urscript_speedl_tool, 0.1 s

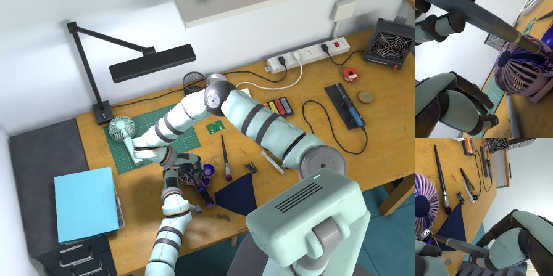R -30 1328 587, 32 83 -46, 90 -12 41, 2, tips 13 28 105, 13 49 106, 6 38 54. L -126 1407 617, -28 88 38, 5 41 -91, 9, tips 12 -29 104, 17 -50 105, 4 -50 105. Camera 1460, 0 88 48, 100 0 0

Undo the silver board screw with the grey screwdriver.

speedl(in_tool([-0.015, -0.005, -0.003, 0.54, -0.02, 0.49]), a=5) # right
rq_move(255) # right
set_thumb([0.000, 0.000, 0.000]) # right
set_index([0.000, 0.000, 0.000]) # right
set_middle([0.000, 0.000, 0.000]) # right
speedl(in_tool([0.000, 0.000, 0.000, 0.00, 0.00, 0.00]), a=5) # left
rq_move(228) # left
set_thumb([0.000, 0.000, 0.000]) # left
set_index([0.000, 0.000, 0.000]) # left
set_middle([0.000, 0.000, 0.000]) # left
